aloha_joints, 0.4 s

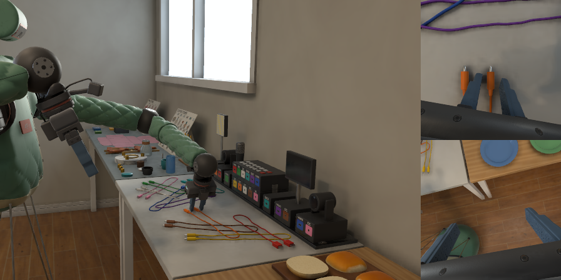R joints 102 116 -79 144 -83 83 -162, 394 -525 352, 41 8 -91, 20 -98 0, 110. L joints 77 33 -96 101 73 -104 173, 717 138 16, -9 41 -91, 98 22 0, 30. Torso joints 636. Base. Camera 498 -1392 549, 17 97 -17, 99 -17 2
[1.336, 0.570, -1.677, 1.764, 1.266, -1.810, 3.015, 0.27, 1.781, 2.019, -1.381, 2.514, -1.454, 1.447, -2.830, 1.00, 0.636, 0.000, 0.000, 0.000]

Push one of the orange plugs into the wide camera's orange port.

[1.337, 0.570, -1.677, 1.762, 1.268, -1.812, 3.014, 0.01, 1.781, 2.018, -1.381, 2.514, -1.454, 1.447, -2.830, 1.00, 0.636, 0.000, 0.000, 0.000]
